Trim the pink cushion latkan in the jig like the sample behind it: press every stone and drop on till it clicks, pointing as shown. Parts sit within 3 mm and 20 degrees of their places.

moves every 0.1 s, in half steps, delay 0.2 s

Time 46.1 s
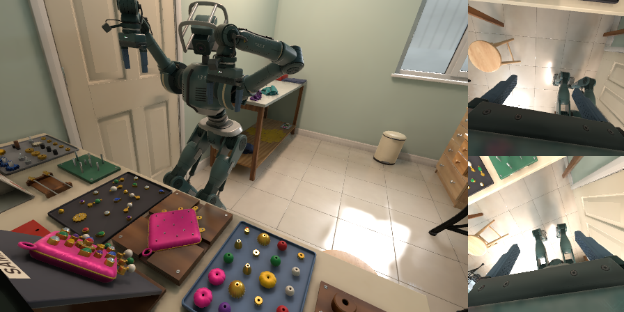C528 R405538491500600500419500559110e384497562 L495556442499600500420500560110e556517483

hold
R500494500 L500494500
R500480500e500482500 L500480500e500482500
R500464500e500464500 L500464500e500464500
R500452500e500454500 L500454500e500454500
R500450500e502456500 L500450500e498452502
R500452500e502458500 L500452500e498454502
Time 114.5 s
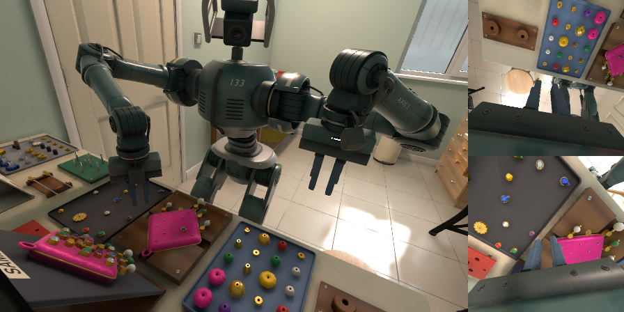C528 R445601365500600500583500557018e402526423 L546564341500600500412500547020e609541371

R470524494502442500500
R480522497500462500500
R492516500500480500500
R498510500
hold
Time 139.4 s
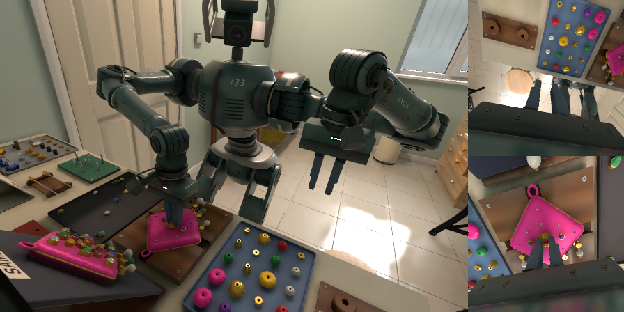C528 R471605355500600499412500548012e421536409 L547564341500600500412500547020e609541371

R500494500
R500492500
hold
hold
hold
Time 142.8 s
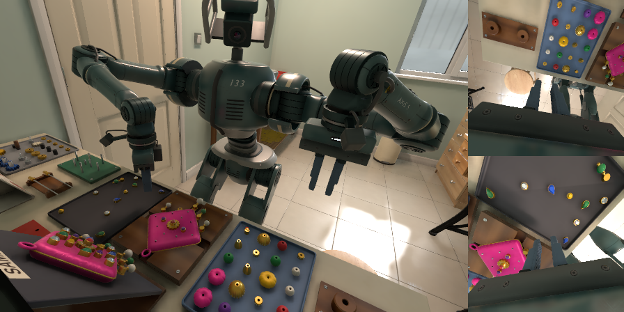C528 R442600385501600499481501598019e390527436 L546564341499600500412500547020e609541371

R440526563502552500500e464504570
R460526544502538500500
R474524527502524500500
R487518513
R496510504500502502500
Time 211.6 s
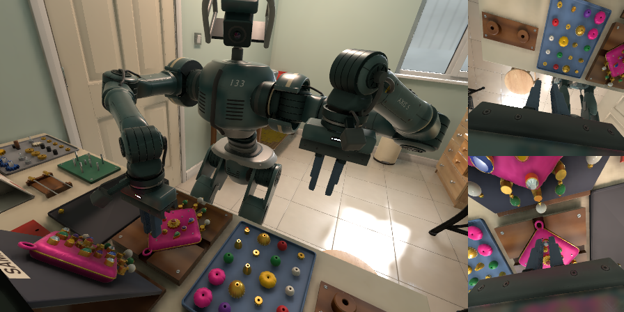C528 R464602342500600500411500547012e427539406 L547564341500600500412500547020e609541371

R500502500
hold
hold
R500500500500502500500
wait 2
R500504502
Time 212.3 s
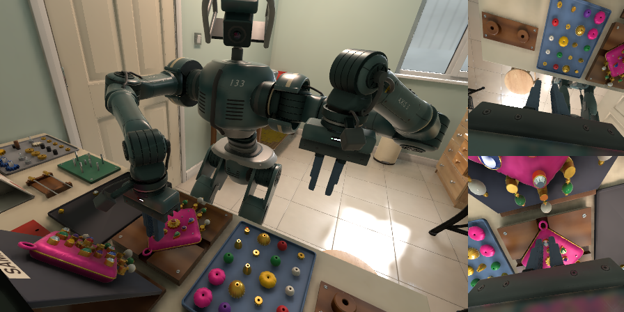C528 R464602341500600500412500547012e427539406 L547564341500600500412500547020e609541371

R500508502
R500510502
R500510502
R500512500
R500512500
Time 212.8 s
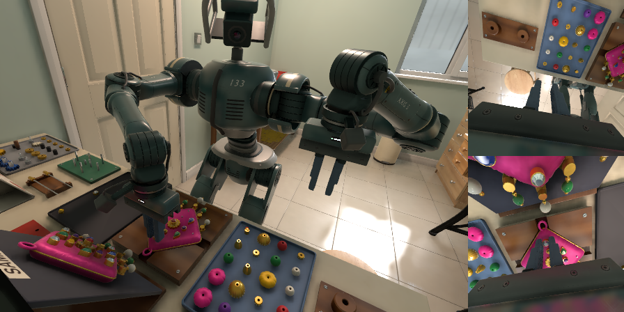C528 R464604342500600500412500547012e427540406 L547564341500600500412500547020e609541371

R502512500
R502514500
R500522500
R500528500
R500532500
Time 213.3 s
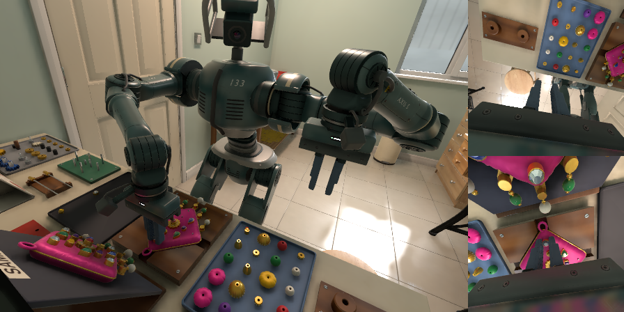C528 R464606342500600500412500547012e427541406 L547564341500600500412500547020e609541371

R502534502
R502534502
R502534502502498500500
hold
hold
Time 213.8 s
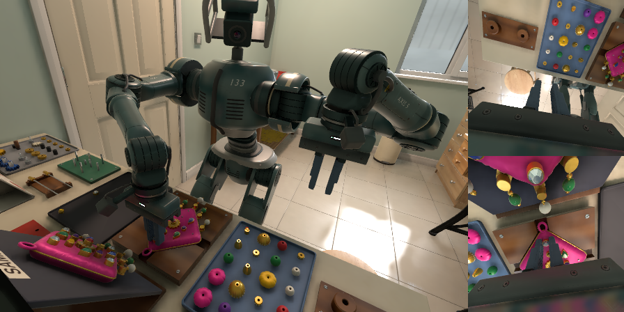C528 R464606342500600499412500548013e427541406 L547564341500600500412500547020e609541371

R502522502
R502512502e500496502
R502504502
R502496502
R502494500
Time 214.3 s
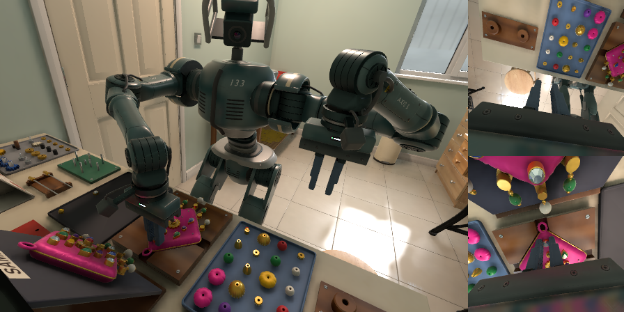C528 R464606342500600499412500547012e427540406 L547564341500600500412500547020e609541371

R500492500
hold
hold
hold
R500502500
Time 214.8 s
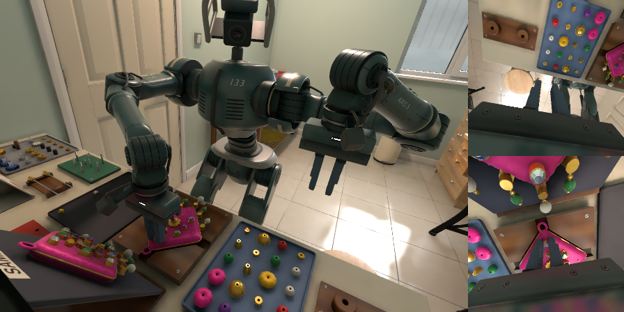C528 R464605342500600500412500547012e427540406 L547564341500600500412500547020e609541371

R500506500
hold
R500502500500500500510
R500500500500500500508
hold
hold
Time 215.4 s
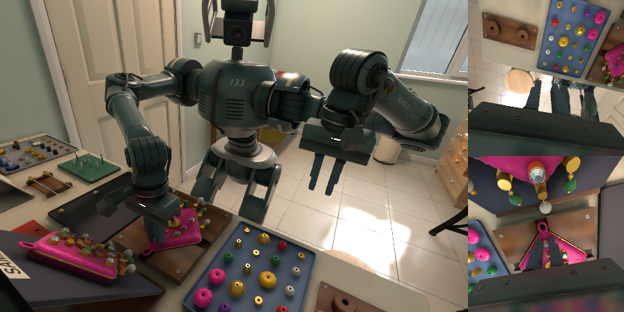C528 R464606342500600500412500547021e427540406 L547564341500600500412500547020e609541371

hold
hold
R502488500
R500476502
R495472512
R489478525
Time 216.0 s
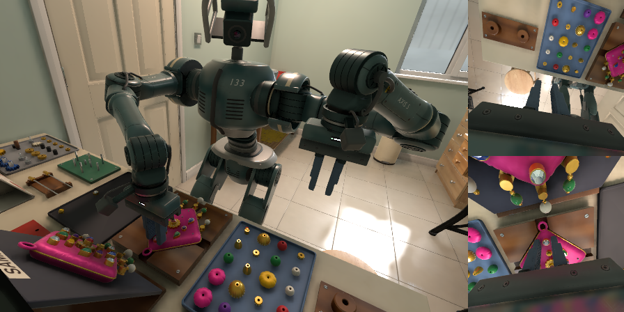C528 R464604342500600500412500547020e427539406 L547564341500600500412500547020e609541371

R479484545
R472488565
R461490586
R454494602
R450498613
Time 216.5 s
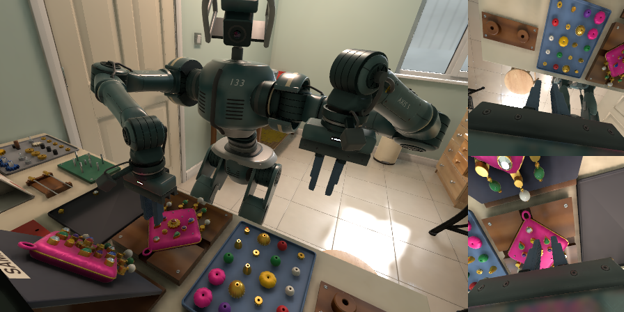C528 R458599356500600499412500547020e412533414 L547564341499600500412499547020e609541371

R449502617502500498500
R450510615
R452518610e435492581
R461526596e448500571
R466528580e459508562
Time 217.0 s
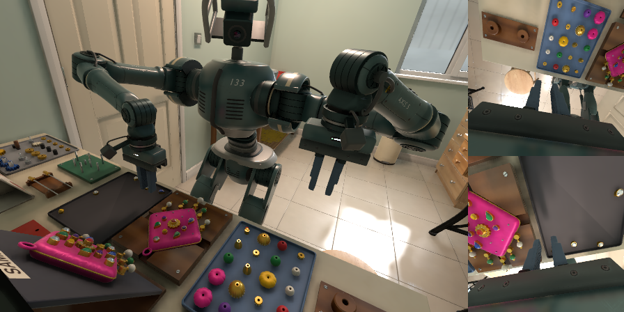C528 R445601385500600499412501547020e390530435 L547564341500600500412500547020e609541371

R475528557
R484522535
R493516518
R498510506
R500506500
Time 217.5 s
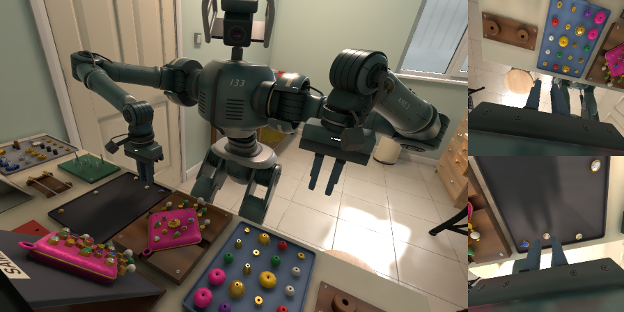C528 R439607399500600500412500547020e383532445 L547564341500600500412500547020e609541371

hold
hold
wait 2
R498504496
R496510492
R498516494502500500500
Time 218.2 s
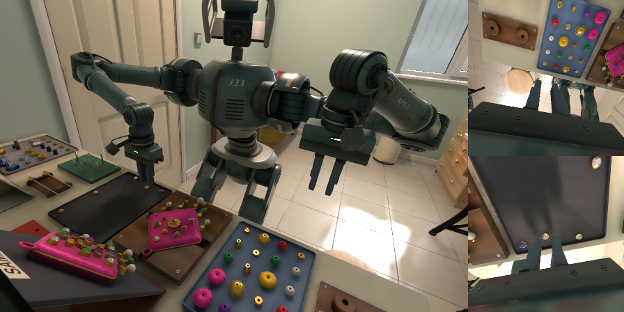C528 R439608399500600500412500547020e383533445 L547564341500600500412500547020e609541371

R500518498
R500516500
R500512500
R500508500
R500504500
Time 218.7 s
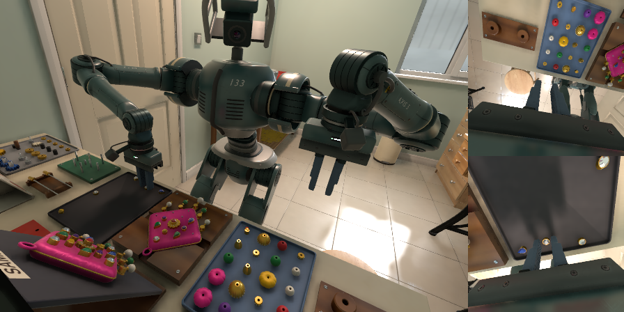C528 R439612398500600501412500547020e384535443 L547564341500600500412500547020e609541371

hold
R500500500500500500479
hold
hold
hold
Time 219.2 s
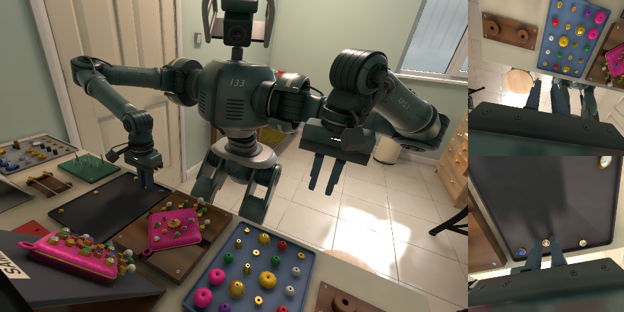C528 R439612398500600501412500547013e384536443 L547564341500600500412500547020e609541371

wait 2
R500488500
R502474498
R511462491
R521458483500500500500
R540458466
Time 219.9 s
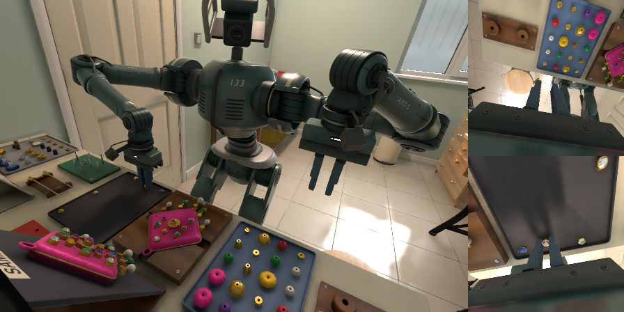C528 R439609398500600501412500547012e384533443 L547564341500600500412500547020e609541371

R559464451
R578474438e560482423
R586484431e573488418
R590496429e579500420
R588506429
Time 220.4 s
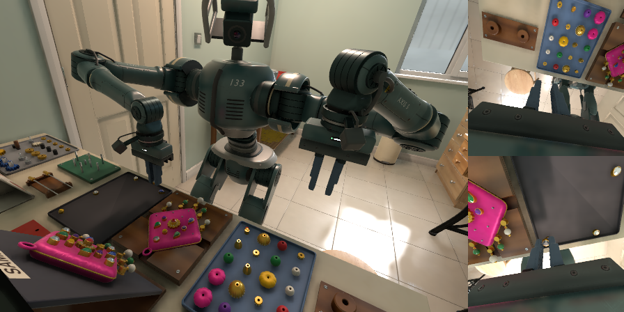C528 R454600386500600501412499547012e397529427 L547564341500600500412500547020e609541371

R582512434
R569514446498502500500
R548512461
R530510474
R515508487
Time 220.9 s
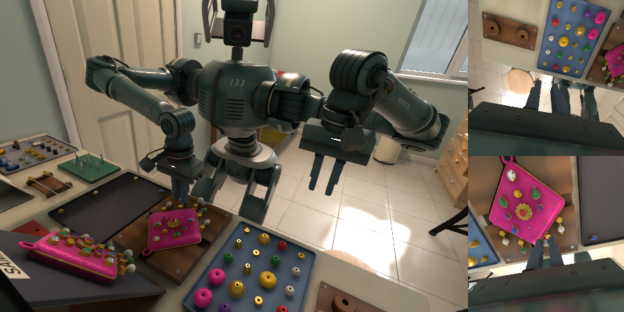C528 R475601369500600501412499548012e417532412 L547564341500600500412500547020e609541371

hold
hold
hold
hold
hold
hold
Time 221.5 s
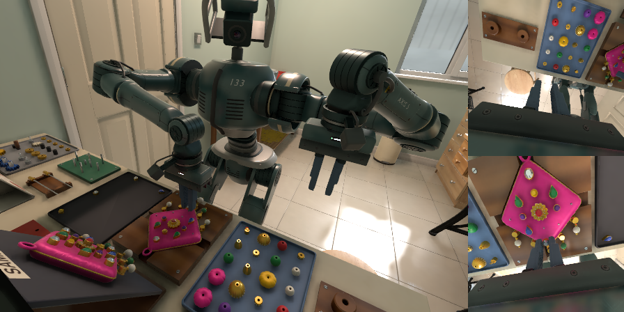C528 R478603367500600501412500548012e418533410 L547564341500600500412500547020e609541371

R498504502
R498510504
R500512504498500500500
R500510502
R500510500
R500512500
R500512500
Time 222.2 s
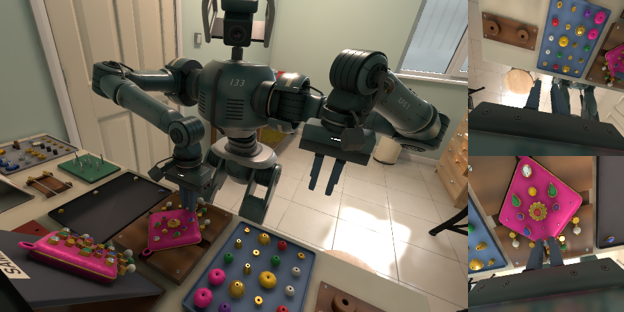C528 R478605368500600500412500548012e418535411 L547564341500600500412500547020e609541371

R500516500
R500522500
R500528500
R498532500
R498534500
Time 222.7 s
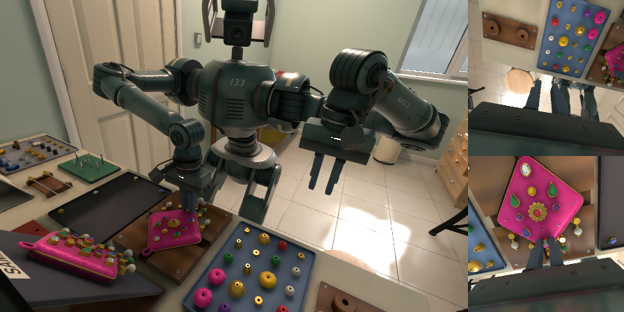C528 R478606368500600499412500548012e418535410 L547564341500600500412500547020e609541371

R498534500
hold
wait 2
R500522500
R500514500
R500506500
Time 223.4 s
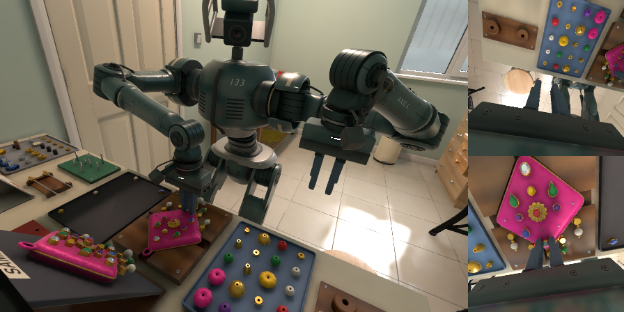C528 R478606368500600499412500548012e418535410 L547564341500600500412500547020e609541371

R500498500
R500494500
R500494500
hold
R500498500
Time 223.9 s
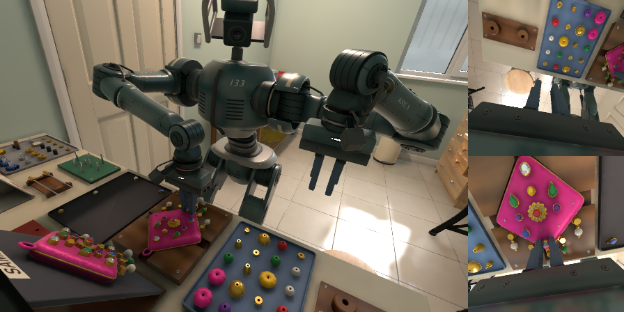C528 R478606368500600500412500548012e418535410 L547564341500600500412500547020e609541371

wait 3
R498502500
R500506500
R500506500
R500504500500500500510
R500500500500500500508
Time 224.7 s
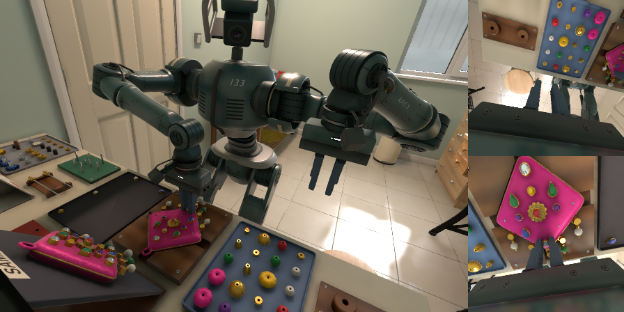C528 R478606368500600500412500548012e418535410 L547564341500600500412500547020e609541371

hold
hold
hold
hold
R500488500
R498476502
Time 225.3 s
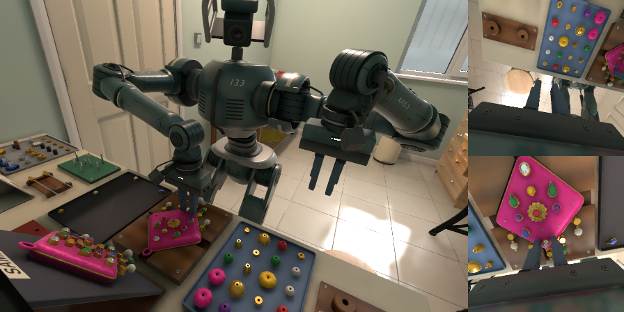C528 R478606368500600500412500548020e418535410 L547564341500600500412500547020e609541371

R488472503500506500500
R474476507500514500500
R453480513500528500500
R431486520500540498500e446480537
R408490525502550498500
